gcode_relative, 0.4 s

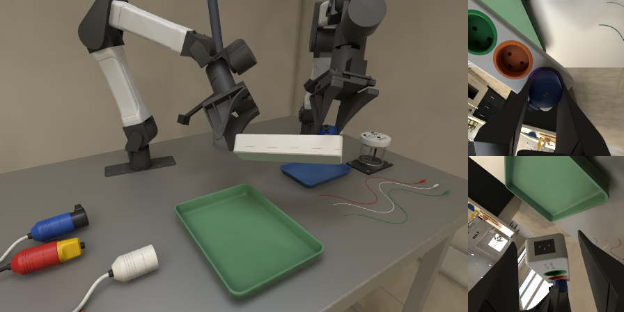R 305 -126 146, 79 1 -61, -50 57 -65, 75. L 439 40 192, 37 -34 -86, 37 91 -20, 35. Camera 856 -334 386, -83 35 -43, 38 92 0

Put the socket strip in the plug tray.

T1 G91 G1 X20.9 Y-0.7 Z-7.4 A-1.3 B0.6 C-1.4 S74.6
T2 G91 G1 X0.0 Y0.0 Z0.0 A0.0 B0.0 C0.0 S25.3
